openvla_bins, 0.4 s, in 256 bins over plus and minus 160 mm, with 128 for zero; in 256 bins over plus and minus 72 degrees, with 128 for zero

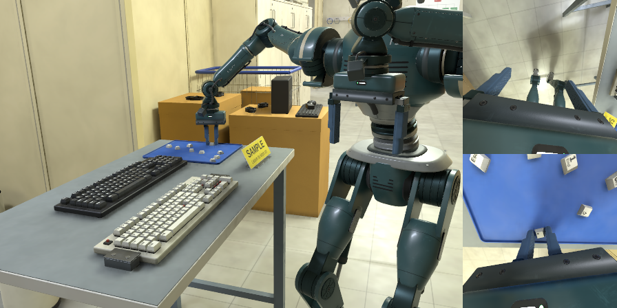R -76 -47 1633, 3 96 28, -99 0 12, 23. L 238 -23 747, 3 96 28, -72 -17 67, 110. Base. Camera 419, -3 -96 -28

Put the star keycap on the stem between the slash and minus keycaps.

128 129 128 128 128 128 32 128 128 128 128 128 128 255 128 128 128
